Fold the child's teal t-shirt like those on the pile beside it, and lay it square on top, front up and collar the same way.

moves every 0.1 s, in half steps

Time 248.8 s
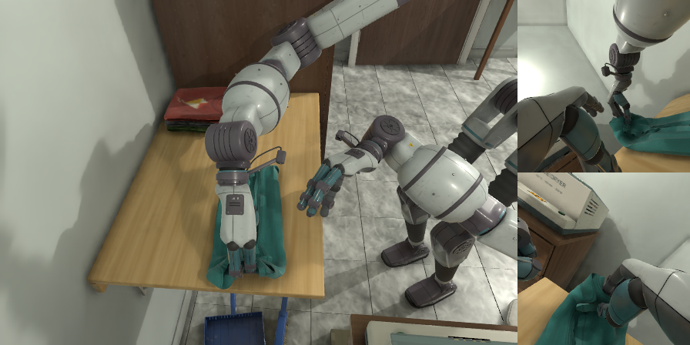C546 R481655339499598479496479402000t523550651i530570653m506569653e518611482 L521650368448561440541579546114t522510653i530375655m506374654e645663337

R501460521506498500500t502519493m500495498
R501458524507500499500
R503462528507500499500
R500464534507500499500i499484494
R501466538t501519492
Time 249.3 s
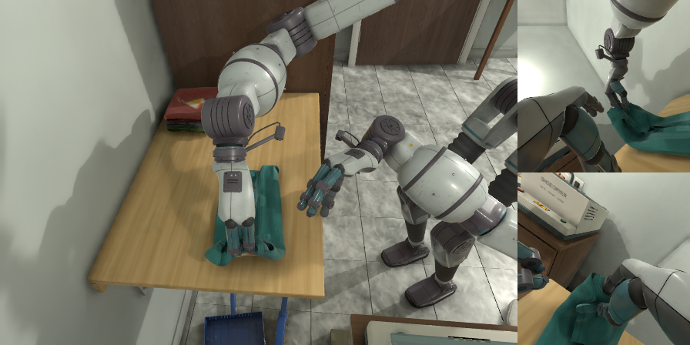C546 R482645347499599485497485401000t523550651i530570654m506569653e515606487 L521650368448561441541579546114t522510653i530375655m506374654e645663337

R501478527504500499500m500495498
Ri499483494m500494498
Rt502520492
hold
R500500500m500494497
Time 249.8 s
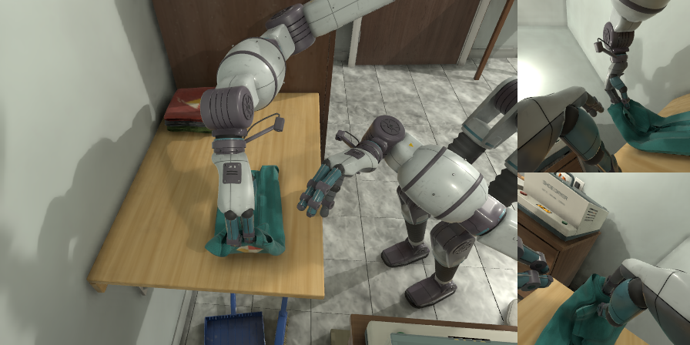C546 R482643349499599486496486401000t523550651i531569654m506568653e515604490 L521650368448561441541579546114t522510653i530375655m506374654e645663337

Rt502522491i498483493e497494503
hold
Ri499483493
hold
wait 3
R499500501
